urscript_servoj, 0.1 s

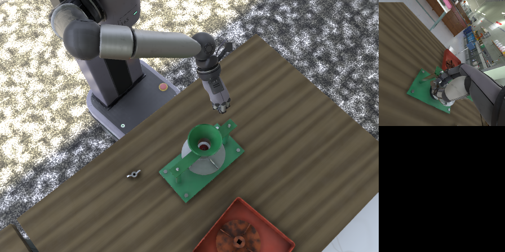R joints 135 20 49 103 89 64 -82, 531 -36 176, 0 0 -100, 93 -36 0, 11, tips 13 26 104, 20 50 105, 5 49 105, -8 35 47. Torso joints 713. Base. Camera 771 -437 1139, -25 28 -93, 74 67 0
servoj([2.3480, 0.3432, 0.8587, 1.8017, 1.5457, 1.1168, -1.4264])
rq_move(220)
set_thumb([0.013, 0.026, 0.104])
set_index([0.020, 0.050, 0.105])
set_middle([0.005, 0.049, 0.105])
set_ring([-0.008, 0.035, 0.047])
set_torso([0.713])
set_base([0.000, 0.000, 0.0000])

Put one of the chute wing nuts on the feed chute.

servoj([2.2806, 0.3859, 0.8686, 1.6466, 1.5482, 1.0187, -1.7080])
rq_move(255)
set_thumb([0.013, 0.037, 0.101])
set_index([0.019, 0.046, 0.104])
set_middle([0.005, 0.044, 0.103])
set_ring([-0.008, 0.036, 0.047])
set_base([0.000, 0.000, 0.0003])
